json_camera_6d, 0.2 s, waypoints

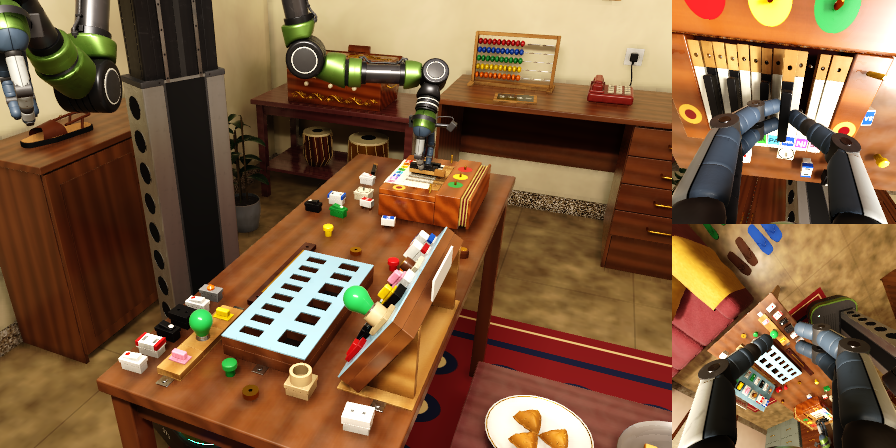R -457 -167 862, 0 89 46, -54 -39 75, 24, tips 0 -21 145, 12 20 147, -12 20 147. L 239 -168 1615, 2 87 49, -40 46 -80, 6, tips 0 12 145, 12 -11 147, -12 -11 147. Base. Camera 1511, 0 -89 -45
{"right": {"position": [-0.457, -0.167, 0.862], "rotation": [-0.844, 0.244, -0.479, -0.537, -0.387, 0.749], "gripper": 0.024, "thumb": [0.000, -0.021, 0.145], "index": [0.012, 0.020, 0.147], "middle": [-0.012, 0.020, 0.147]}, "left": {"position": [0.239, -0.168, 1.615], "rotation": [0.918, 0.175, -0.355, -0.395, 0.460, -0.795], "gripper": 0.006, "thumb": [0.000, 0.012, 0.145], "index": [0.012, -0.011, 0.147], "middle": [-0.012, -0.011, 0.147]}, "base": [0.000, 0.000, 0.000]}

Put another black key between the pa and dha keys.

{"right": {"position": [-0.457, -0.167, 0.862], "rotation": [-0.844, 0.243, -0.479, -0.537, -0.387, 0.750], "gripper": 0.024, "thumb": [0.000, -0.021, 0.145], "index": [0.012, 0.020, 0.147], "middle": [-0.012, 0.020, 0.147]}, "left": {"position": [0.239, -0.163, 1.617], "rotation": [0.918, 0.166, -0.361, -0.396, 0.470, -0.789], "gripper": 0.000, "thumb": [0.000, 0.002, 0.141], "index": [0.012, -0.001, 0.143], "middle": [-0.012, -0.003, 0.143]}, "base": [0.000, 0.000, 0.000]}
